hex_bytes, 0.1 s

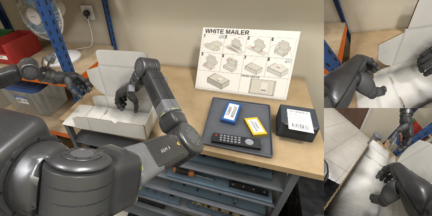R -178 544 695, 1 100 1, -94 0 34, 46, tips 15 16 124, 21 77 125, 4 78 125, -13 78 122, -27 80 109. L -378 505 779, 55 81 -22, -30 -6 -95, 49, tips 15 -15 124, 21 -79 125, 4 -79 125, -13 -80 122, -28 -82 109. Base. Camera 1470, -4 62 78, 100 7 0

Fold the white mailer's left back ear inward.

7F08088C680580881183D8008008008008008008008008008008008008008008007DF71082386090F7C67C1800800800800800800800800800800800800800800800800800800
